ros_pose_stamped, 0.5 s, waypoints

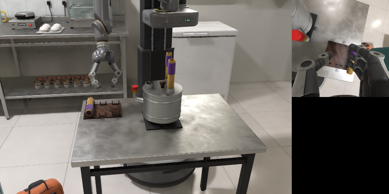R 342 -416 157, 44 -7 -90, 1 -100 8, 46, tips 0 -36 175, 30 34 178, 0 34 178, -30 34 178. Camera 1548 -587 663, -86 27 -43, 30 95 0
pose: {position: {x: 0.3424, y: -0.4156, z: 0.1570}, orientation: {x: 0.974, y: 0.016, z: 0.224, w: 0.037}}
gripper: {position: 0.0463}
thumb: {thumb_x: 0.0000, thumb_y: -0.0357, thumb_z: 0.1753}
index: {index_x: 0.0303, index_y: 0.0338, index_z: 0.1781}
middle: {middle_x: 0.0000, middle_y: 0.0339, middle_z: 0.1778}
ring: {ring_x: -0.0303, ring_y: 0.0339, ring_z: 0.1780}

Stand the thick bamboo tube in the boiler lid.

pose: {position: {x: 0.3289, y: -0.4851, z: 0.0816}, orientation: {x: 0.982, y: -0.077, z: 0.090, w: 0.146}}
gripper: {position: 0.0456}
thumb: {thumb_x: 0.0000, thumb_y: -0.0358, thumb_z: 0.1753}
middle: {middle_x: 0.0000, middle_y: 0.0333, middle_z: 0.1778}
ring: {ring_x: -0.0303, ring_y: 0.0340, ring_z: 0.1779}
